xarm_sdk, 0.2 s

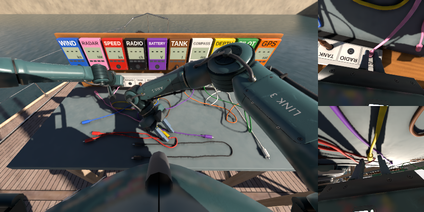R 355 -37 17, -38 -60 -70, 85 -53 -1, 38. L 647 228 59, 70 0 -72, 1 100 1, 13. Base. Head 0 46. Camera 108 0 441, 70 0 -72, 0 -100 0
right.set_servo_cartesian([355.2, -37.5, 17.5, -179.2, 45.2, 58.9])
right.set_gripper_position(292)
left.set_servo_cartesian([647.3, 228.0, 58.6, 179.6, 44.1, 179.3])
left.set_gripper_position(99)
base.move(0.0, 0.0, 0.0)
head.move(0.0, 45.9)

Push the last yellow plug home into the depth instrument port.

right.set_servo_cartesian([359.2, -33.5, 25.5, -179.0, 45.2, 59.0])
right.set_gripper_position(145)
left.set_servo_cartesian([657.0, 227.9, 60.6, 179.7, 45.3, 179.4])
left.set_gripper_position(4)
base.move(-0.2, 0.0, 0.0)
